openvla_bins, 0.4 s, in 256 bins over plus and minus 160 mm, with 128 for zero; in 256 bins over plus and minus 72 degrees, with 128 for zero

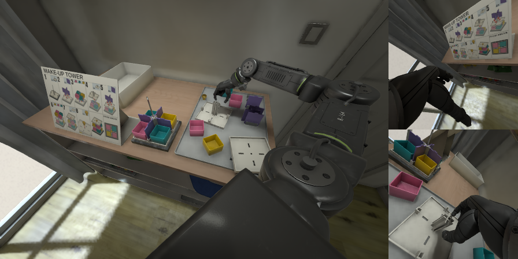R 137 -154 670, -2 66 75, -90 -34 28, 23, tips 13 15 104, 13 65 105, 5 37 62, -8 34 55, -18 33 50. L -486 96 287, 0 66 75, 61 59 -52, 81, tips 13 10 103, 18 -89 104, 3 -90 105, -11 -90 102, -24 -88 86. Base. Head -38 49. Camera 527, 0 -66 -76

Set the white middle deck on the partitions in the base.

121 124 130 127 129 128 89 128 128 128 128 128 128 128 128 128 128 128 128 128 128 128 128 128 128 128 128 128 255 128 128 128 128 128 128 128 128 128 128 128 128 128 128 128 128 128 128 128 128
